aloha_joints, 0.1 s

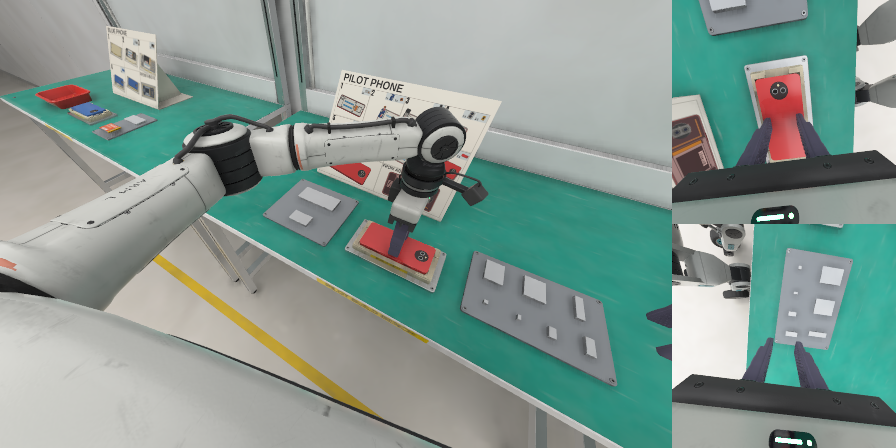R joints 119 79 -105 119 -79 99 -37, 358 -367 148, 0 0 -100, 98 -22 0, 40. L joints 83 7 -83 77 81 -94 147, 480 -18 44, 0 0 -100, -97 22 0, 46. Torso joints 297. Base. Camera 144 24 463, 62 20 -76, 31 -95 0
[1.440, 0.115, -1.449, 1.347, 1.421, -1.642, 2.563, 0.36, 2.076, 1.383, -1.830, 2.081, -1.375, 1.733, -0.646, 0.31, 0.297, 0.000, 0.000, 0.000]

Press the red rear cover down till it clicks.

[1.427, 0.114, -1.457, 1.339, 1.410, -1.630, 2.558, 0.36, 2.074, 1.380, -1.831, 2.077, -1.376, 1.732, -0.648, 0.31, 0.297, 0.000, 0.000, 0.000]
